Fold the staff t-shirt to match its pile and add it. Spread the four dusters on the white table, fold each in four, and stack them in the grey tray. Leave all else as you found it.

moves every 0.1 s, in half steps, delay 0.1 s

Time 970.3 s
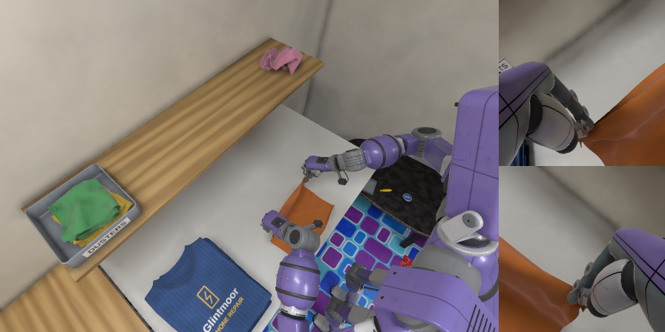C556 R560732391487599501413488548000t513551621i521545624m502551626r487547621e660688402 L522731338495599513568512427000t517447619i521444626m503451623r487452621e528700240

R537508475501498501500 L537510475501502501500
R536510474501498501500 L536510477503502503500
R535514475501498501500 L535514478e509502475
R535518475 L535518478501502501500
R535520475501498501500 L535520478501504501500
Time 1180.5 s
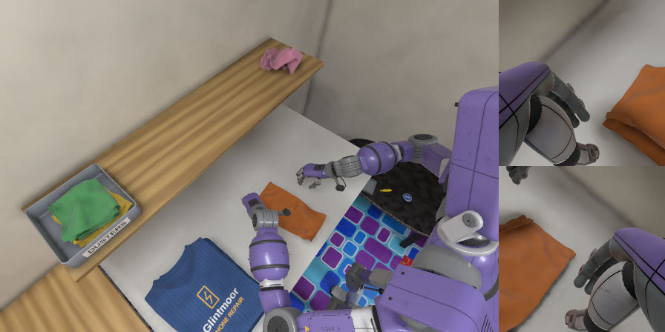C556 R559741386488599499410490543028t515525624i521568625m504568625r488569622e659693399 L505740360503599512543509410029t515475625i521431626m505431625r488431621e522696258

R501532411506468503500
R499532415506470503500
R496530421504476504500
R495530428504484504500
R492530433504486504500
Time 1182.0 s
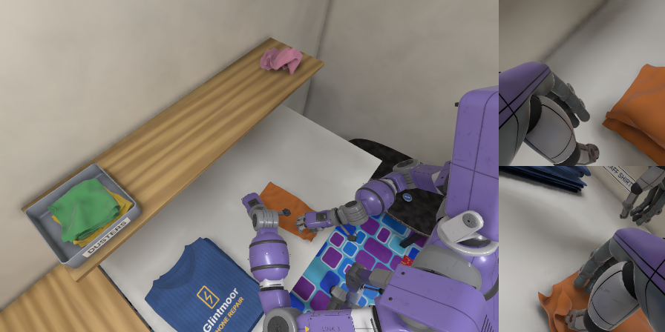C556 R557756342482598502402482510028t515525624i521568625m504568625r488569622e652712383 L505740360503599512543509410029t515475625i521431626m505431625r488431621e522696258

R499500465
R498500466
R498500466
R499498467
R498492472e483508488
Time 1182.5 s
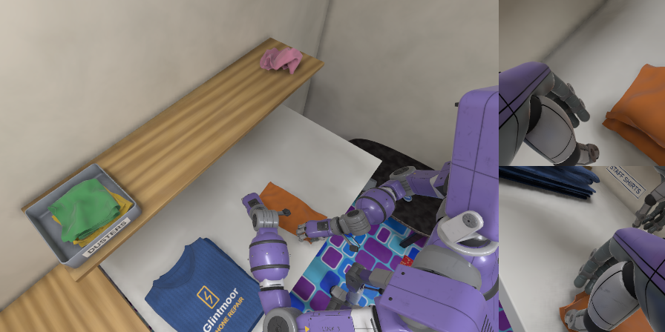C556 R556756333482598502402482510028t515525624i521568625m504568625r488569622e649717377 L505740360503599512543509410029t515475625i521431626m505431625r488431621e522696258

R498480483500502497500
R494474494499504496500
R496480498
R499492501
hold
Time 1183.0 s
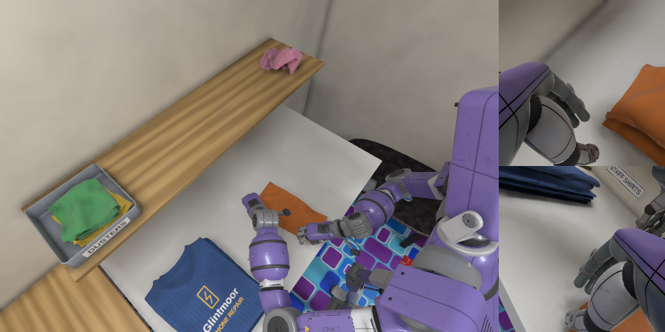C556 R556751330484599502402484512028t515525624i521568625m504568625r488569622e645718376 L505740360503599512543509410029t515475625i521431626m505431625r488431621e522696258

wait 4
R499500501
hold
hold
hold
R487472524496506496500
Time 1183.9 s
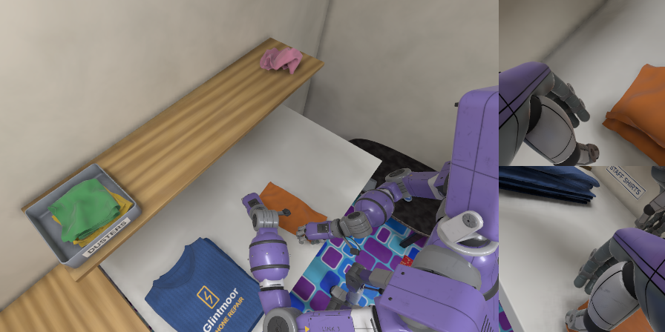C556 R556751331484599502402484512028t515525624i521568625m504568625r488569622e645718376 L505740360503599512543509410029t515475625i521431626m505431625r488431621e522696258

R472448549492510491500
R462450567492512491500 L499500501499498499500
R464468575493512493500e476468536
R467480593494512494500 L500502506497496497500
R469486604494510494500 L498502510496494498500
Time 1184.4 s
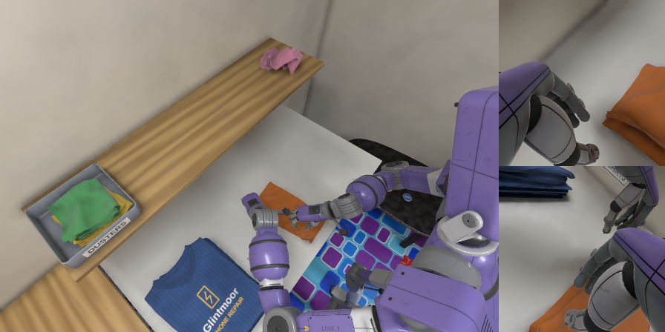C556 R548742345490599497403491521028t515525624i521568625m504568625r488569622e639713382 L505740360504599511544508410029t515475625i521431626m505431625r488431621e522696258

R469492612494510494500 L497504514496494498500
R467492611494510497500 L497506514497494497500
R463496604494510497500 L500506517497494497500
R461500592496508496500 L501506518497492497500
R458506581497506497500e473476515 L506510524497490497500
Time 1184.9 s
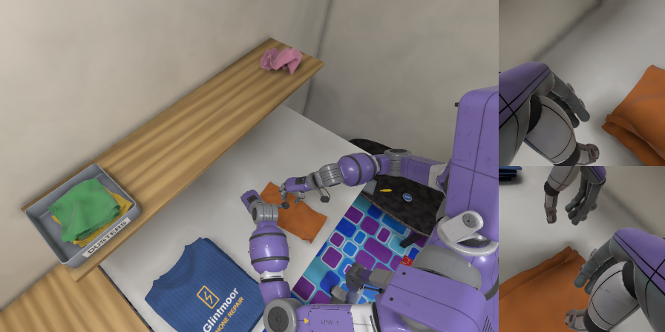C556 R540741373494600492405497530028t515525624i521568625m504568625r488569622e639704391 L505741364505600508549504413029t515475625i521431626m505431625r488431621e523696263

R457512577499506499500e471478511 L511514531497490497500
R457522574499504499500 L515518539497490497500
R456526567499504499500 L517520541497490497500
R462524553499504499500 L516520537497492497500
R472518535 L512516527497494497500
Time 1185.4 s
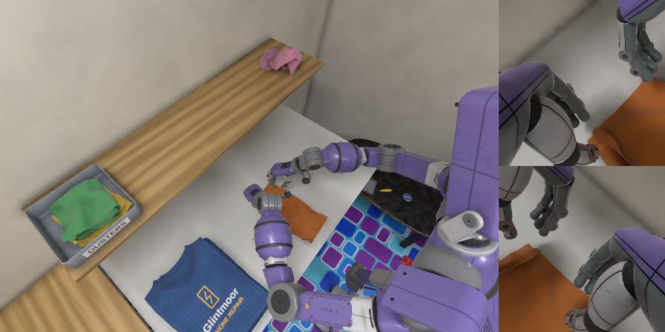C556 R529745391497599490406500534028t515525624i521568625m504568625r488569622e630699392 L508745373508599506557500418029t515475625i521431626m505431625r488431621e526699273

R487510518 L508508514499496499500
R496504504
L500500500
hold
R499502501
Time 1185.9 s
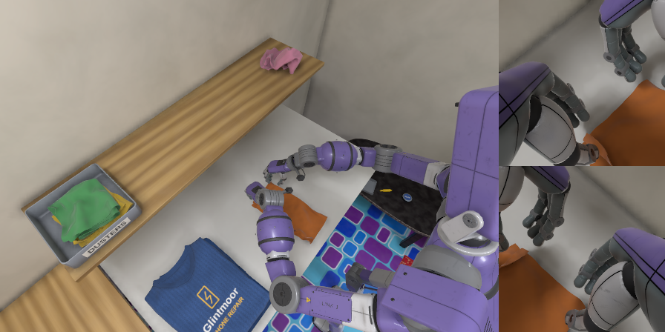C556 R526747395496599490406500534028t515525624i521568625m504568625r488569622e626698391 L510747375509599505558499419029t515475625i521431626m505431625r488431621e528700278

R496506504 L500504506
R490510507 L498510510
R487518510 L500518514501500501500
R486524511 L497524514501498501500
R490528510 L500528511
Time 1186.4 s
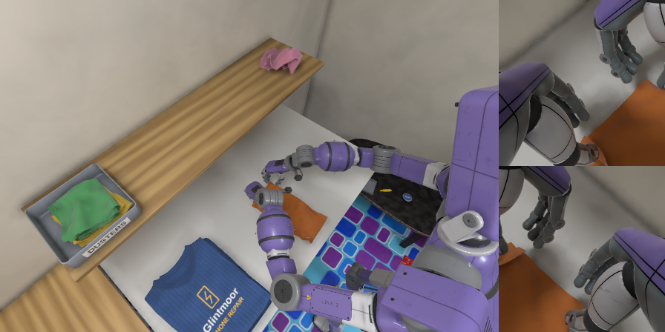C556 R524750396497599490406500534028t515525624i521568625m504568625r488569622e624699391 L509750377508599506558500419029t515475625i521431626m505431625r488431621e529700279

R494528506 L500530506
R499524501 L501526501
R500518500 L500518500
R500510500 L497508500
R500506500 L500504500
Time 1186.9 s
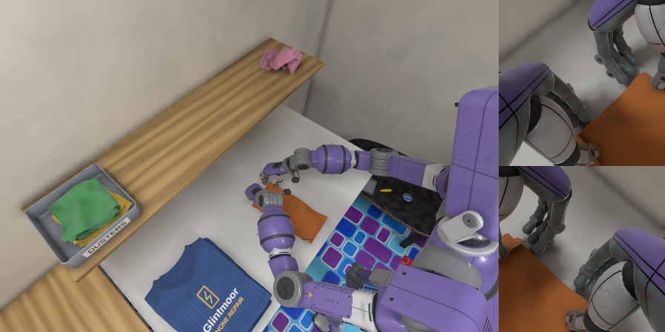C556 R523756397497599490406500534028t515525624i521568625m504568625r488569622e622700388 L509756378508599506559500419029t515475625i521431626m505431625r488431621e531702281

hold
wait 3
R500502500 L500504500
R500506500 L500506500
R500508500 L500508500
R499508499 L500508500
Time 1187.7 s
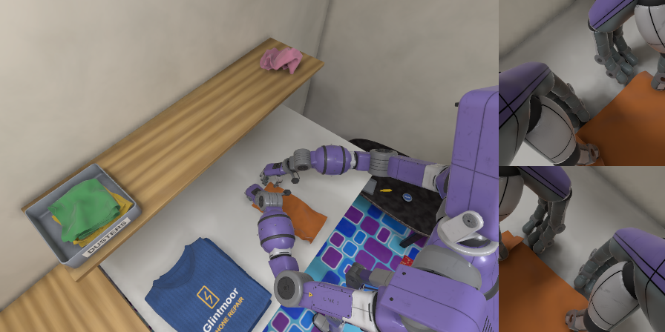C556 R523757397497599490406500534028t515525624i521568625m504568625r488569622e622700388 L509757378508599506559500419029t515475625i521431626m505431625r488431621e531702281

R500508497 L500510500
R500508497 L500512500
R500508500 Lt501499500
R500510500
L500510500
Rt501500501m500501501
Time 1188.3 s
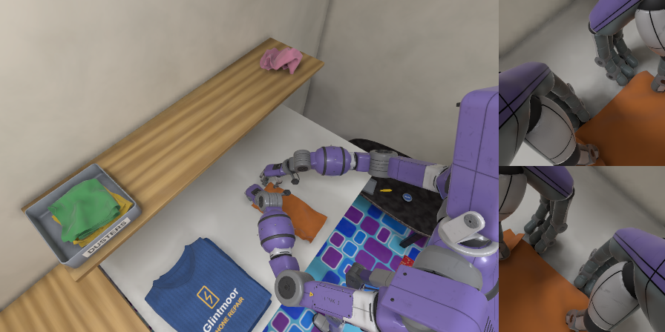C556 R523758397496599490406500534028t514525624i521568625m504568625r488569622e622701387 L509757379508599506559500419029t515475624i521431626m505431625r488431621e532702282

R500508500
hold
Rt501499500 Lt501498500
hold
Rt502499500
hold
Rt501502500i500499500m500498500r500496500 Lt501497500i500504500m499502500r500502500
Rt500505500i500497500m500495500r500494500 L500508500t501495500i500506500m499504500r500504500
Li500506500
Rt500505500i500497500m500495500r500494500 Lt500495500i500506500m500504501r500504500
Rt500505500i500497500m500495500r500494500 Lt500495500i500506500m500504501r500504500
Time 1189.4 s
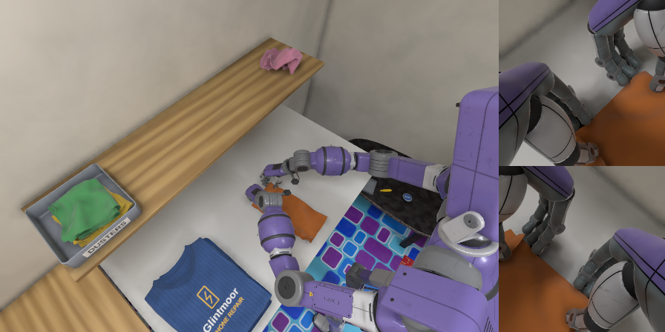C556 R523758397496599490406500534023t515527625i521566625m504564625r488564622e622701387 L509757379508599506559500419023t515473624i521436626m504434625r488434621e532702282

Rt500505500i500497500m500495500r500494500 Lt500495500i500506500m500505500r500504500
Rt500506499i500497500m500495500r500494500 L500510500t500494500i500507500m500506500r500504500
Rt500507499i500496500m500495500r500494500 Lt500493500i500507500m500506500r500504500
Rm500495500r500494499 Lt500498499i500507499m500506499r500504500
Rt500505500i500496500m500495500r500494499 Li500508498m500507499r500504500
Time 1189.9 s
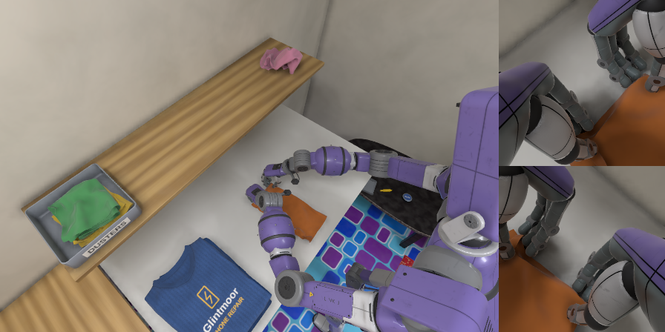C556 R523758397496599490406500534012t515532624i521561625m504557625r488555622e622701387 L510757379508599506559500419011t515470625i521445626m504441626r488440621e532702282

Rt500505500i500496500m500495500r500495500 L499510499m501507499r500504500
Rt500505500m500494500r500496500 Lm501506500r500504500
Rt500507499i500496500m500494499 Lm500506500r500504500
Rt500507499i500496500m500493499 Lm500506499r500504500
Rt500507499i500496500 Lt501489498i500503499m500503498r500507500
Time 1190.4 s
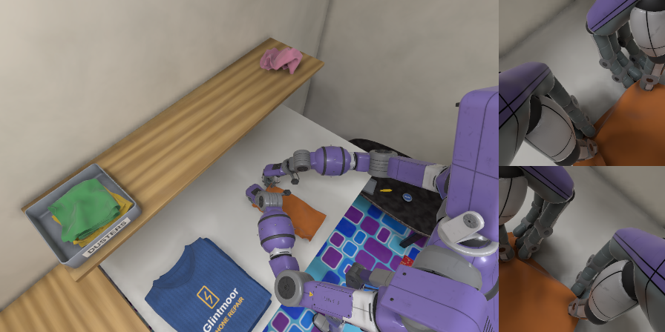C556 R523757397496599490406499534003t515536625i521556625m504553626r488547622e622701387 L509757379508599506559500419005t515471624i521453624m504449626r488446621e532702282

Rt500502499i500495500m500498499 L500510497t503473490i499512494m501507495
Ri500494499 Lt505460481i497521489m501511493
Ri500493499 L500510500t506458477i498523486m501513492
R504510502t500511497i499494498m501495498 L499510499
Rt502528489i498485494m501491496 L500510497500500500500t506457477i497524486m500512493
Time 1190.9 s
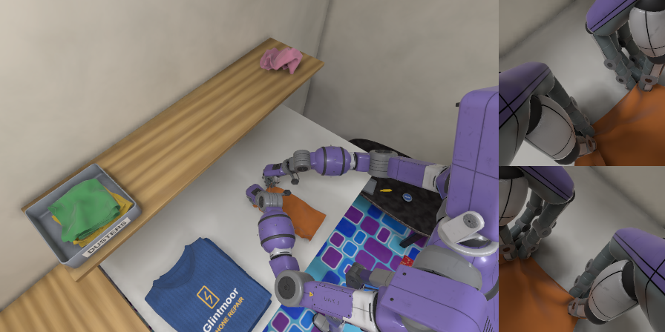C556 R523757397496599490406499534001t516536625i521552626m503552626r488547621e622701387 L509757379508599506559500419000t515467624i520454624m505452624r488453621e532702282

Rt505542478i497477488m501487493 L500510497m500513493
Rt506544473i498474485m501485491 Lm501513493
Lt505457476m501514493
Rt505542474
L500512497t505456476
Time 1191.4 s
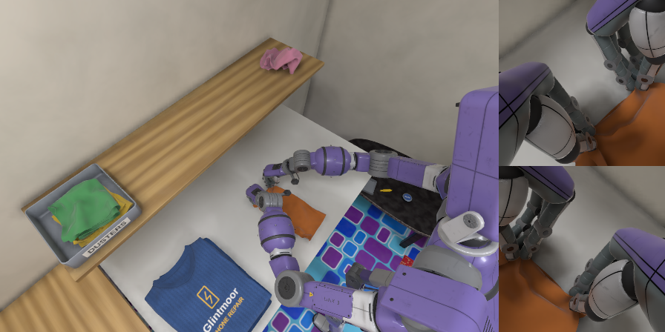C556 R523757397496599490406499534000t516541624i521553626m506550625r488547621e622701387 L509757379508599507559501419000t516466624i521453624m504453625r488453621e532703282

R504510502
Ri497472485 L500512497
R503512503
hold
hold
R503510503
hold
L500510497
hold
hold
L500512497
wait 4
R504506502 L500506497
R506500500 L502502496
R507492499 L504494493
R509484497 L506484492
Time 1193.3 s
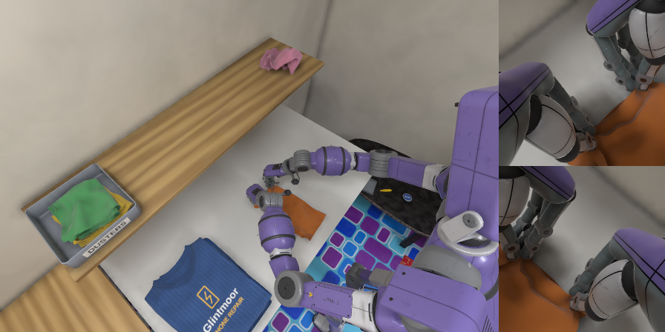C556 R523757396496599490406500534000t516542624i521553626m506550625r488547621e622701388 L510757379508599507559501419000t516466624i521453625m504453625r488453621e532703282

R509478497 L506478492
R509476497 L506478494t505456475
R507476496 L506478494
R507478496 L506480494
R506482497 L504484496
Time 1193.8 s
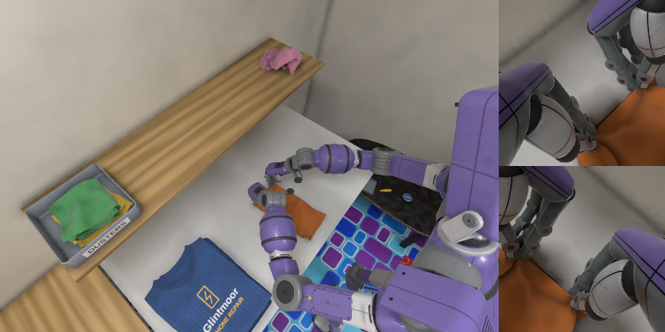C556 R525752395496599490406500534000t516543624i522553626m506550625r488547621e625700389 L511751377508599507559501419000t516466624i521453625m504453625r488453621e531702279

R504486499 L503488497
L501494499
hold
hold
R499504501 L497506500499502501500
R497510503 L496510501496506501500
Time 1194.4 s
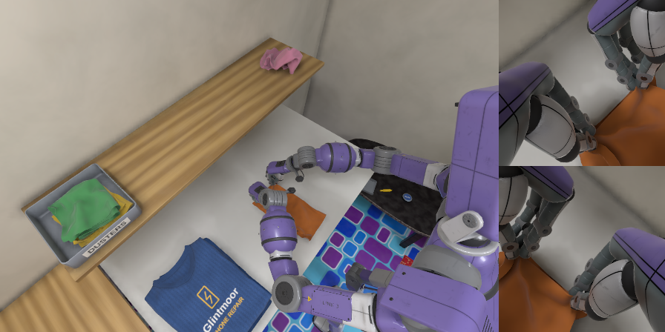C556 R526749395496599490406500534000t516543624i522553626m506550625r488547621e626700390 L512749377508599507559501419000t516466624i521453625m504453625r488453621e530702278

R494518506 L493518504494510503500
R493524507 L490522507493512504500
R491524508 L488524508493512504500
R491524508 L490522507493512504500
R493520507 L491520505494510503500
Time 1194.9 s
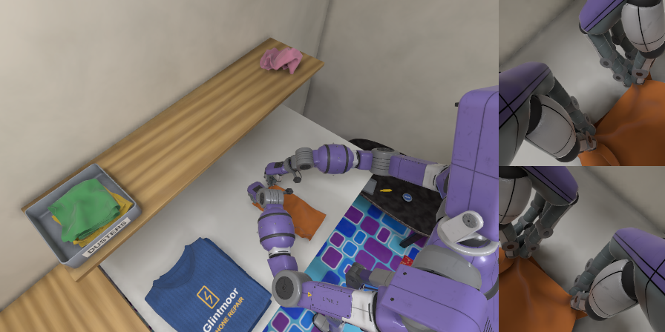C556 R524753396496599490406500534000t516543624i522553626m506550625r488547621e624700389 L510753378506600501552498415000t516466624i521453625m504453625r488453621e530700282

R494516506 L493516504494508503500
hold
hold
hold
Lt505457477i496524486
Lt503467485i498514492m500504496r499494501
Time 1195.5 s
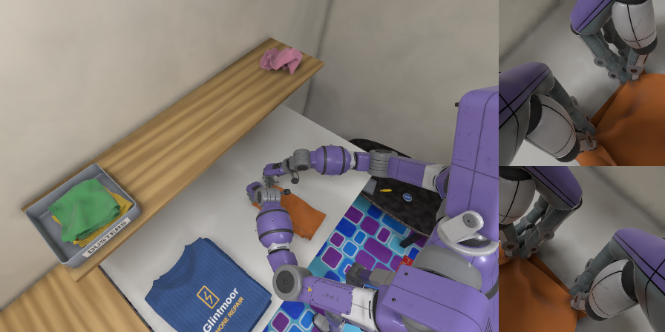C556 R523756397496599490406500534000t516543624i522553626m506550625r488547621e622701388 L509756379504600498548496412000t516466624i521453625m504454625r488453621e531700285

Lt500491496i500495499m500488500r499488501
Lt498509500i500482501m500481501r499479501
L499502499t498514501i499480501m501485500r500483500
Rt505534481i497477489m499488494 Lt499516502i499482500m500486500r501489499
Rt503527487i498481492m499491496 Lt500507501i500493500m500493500
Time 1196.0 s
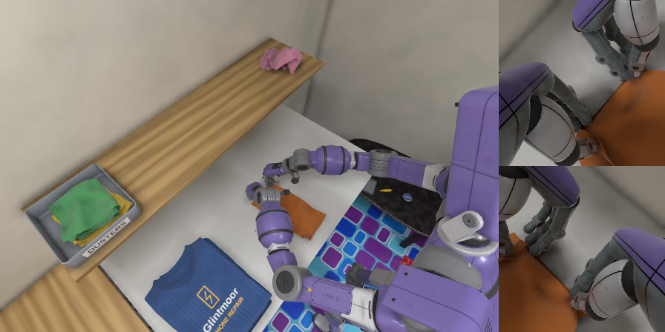C556 R523756397497599490406500534000t515543624i522552626m506550625r488547621e622701388 L509756379504600497548496412023t515473624i521434626m504436625r487433622e530700285

Rt502519492i498486494m498493497 Lt500501500
hold
Rt503521492i499485494m500493497 Li500501500
hold
hold
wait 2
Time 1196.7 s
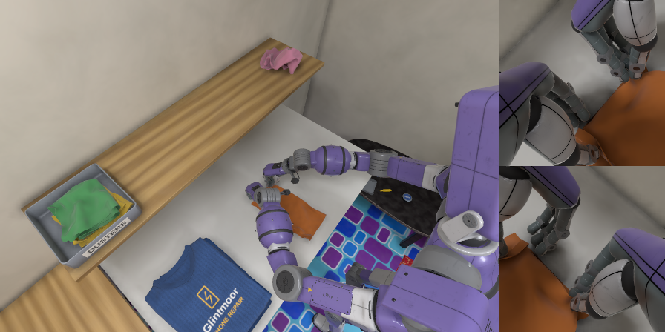C556 R523756397496599490406500534000t515542625i521552626m503549626r488547621e622701388 L509756379504600497548496412030t515476624i521430626m504430625r488430621e530700285

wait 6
L499502501
L497502503
L497502503
L497502503
hold
hold
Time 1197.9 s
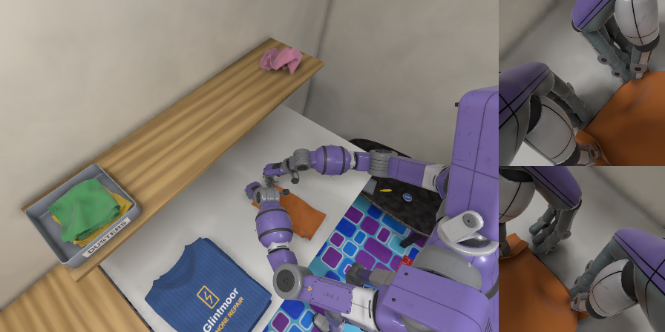C556 R523756397496599490406500534000t515542625i521552626m503549626r488547621e622701388 L508757379504600497548496412030t515476624i521430626m504430625r488430621e531699285

hold
L499502499
L499506499
L500510500
L500510500
L501512499
L501512499
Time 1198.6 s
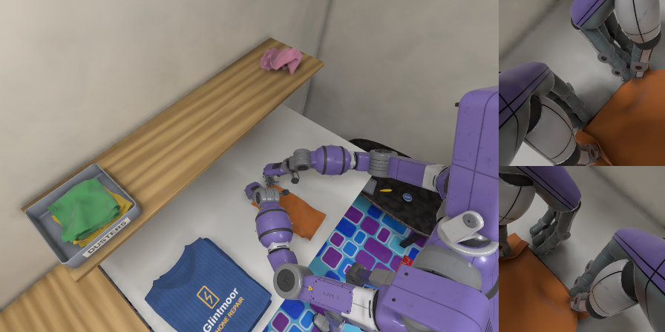C556 R523756397496599490406500534000t515542625i521552626m503549626r488547621e622701388 L508757379504600498548496412029t515476624i521431625m504431625r488430621e531700286

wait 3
Li500498501m500498501
hold
Lm500497501
Li500497500
Lm500497501
hold
Li500497501
Lt500494500i500502501m500503501r500504500
L503510497i500503501
L502510496i500504500m500504500r500504500
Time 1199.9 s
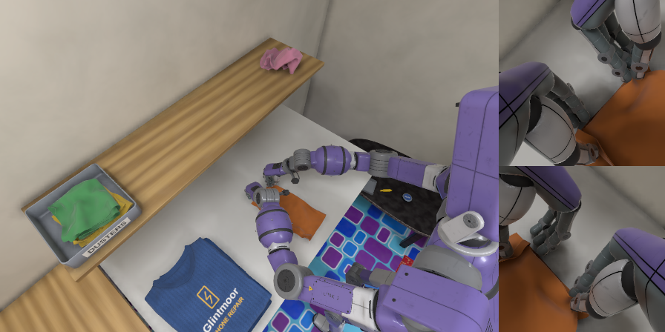C556 R523756397496599490406500534000t515542625i521552626m503549626r488547621e622701388 L508757380504600499548497412026t515473625i521432625m504432625r488432621e531700286

Lt500495500i500506500m500505500r500504500
Lt500496500i500507500m500505500r500504500
Lt500495500m500505500r500504500
Lt500495500i500509499m500505500r500504500
Lt500495500i500509499m500505500r500504500
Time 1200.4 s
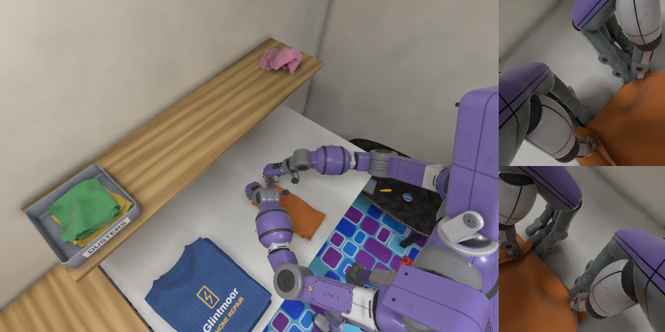C556 R523756397496599490406500534000t515542625i521552626m503549626r488547621e622701388 L508757380504600499548497412013t515466625i521436627m504439625r488439621e531700286

Lt500495500i500509499m500505500r500505500
Lt500494500i500508500m500505500r500505500
Lt500494499i500508499m500506499r500505500
Lt500492499i500509498m500506499r500505500
Lt500494499i500509497m500506499r500505500
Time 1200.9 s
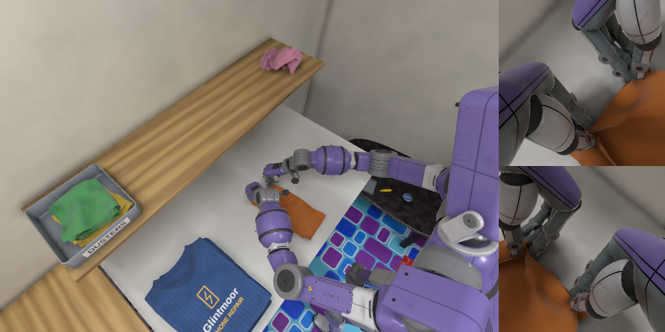C556 R523756397496599490406500534000t515542625i521552626m503549626r488547621e622701388 L508757380504600498548497412002t516462625i521445627m504445626r488446622e531700286

Lt500489496i499508497m500503498r500506500
Lt502472488i498517493m501508496r500505500
Lt505458476i497526487m501512493
Lt506454472i497529485m501514493
hold
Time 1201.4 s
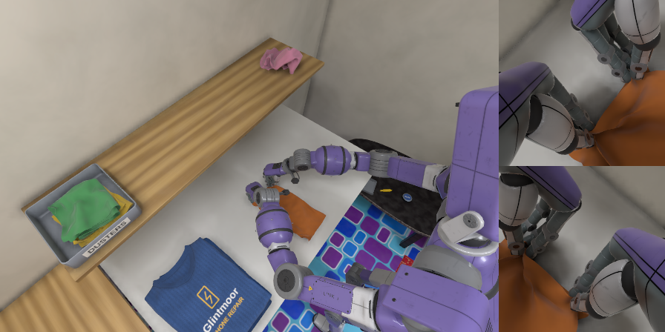C556 R523756397496599490406500534000t515542625i521552626m503549626r488547621e622701388 L508757380504600498548497412000t515461625i521448626m503448625r488453622e531700286

L503510494
hold
L503512494t507455473i496529485
hold
hold
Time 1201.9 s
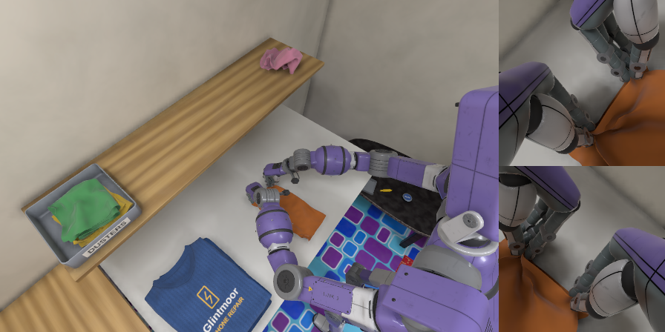C556 R523756397496599490406500534000t515542625i521552626m503549626r488547621e622701388 L508757379504600498548497412000t515460625i522448626m502450624r488453622e531700285

L502510493t507454473m503511494
hold
L502512493
Rm502492496 Li496529484
hold
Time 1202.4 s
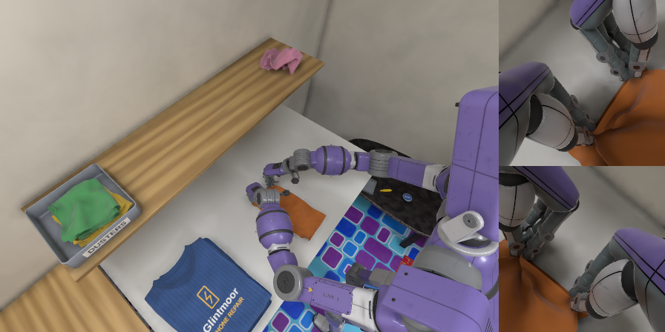C556 R523756397496599490406500534000t515542625i521552626m503549626r488547621e622701388 L509757379504600498548497412000t515459625i522448626m502450625r488453622e531700285

hold
Li496530484
L500510494
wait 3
R500496500 L503506494
R501492499 L504502493
R506486497 L504494493
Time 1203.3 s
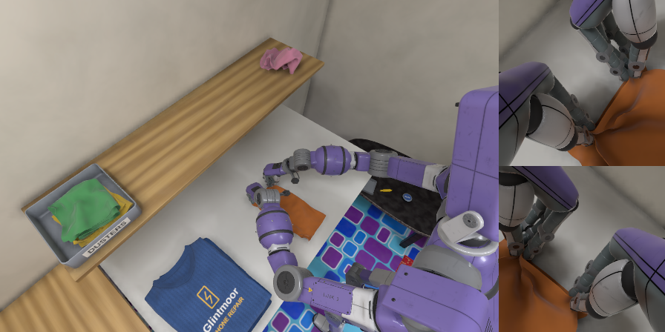C556 R523756397496599490406500534000t515542625i521552626m505549626r488547621e622701388 L509757379504600498548496412000t514459625i522447626m501449625r488453622e531700284

R507484496 L504486493
R509482497 L506480494
R507482496 L506478494
R507482496t502524490i498484493 L506478494
R507482496t502521491i498485494 L506480494
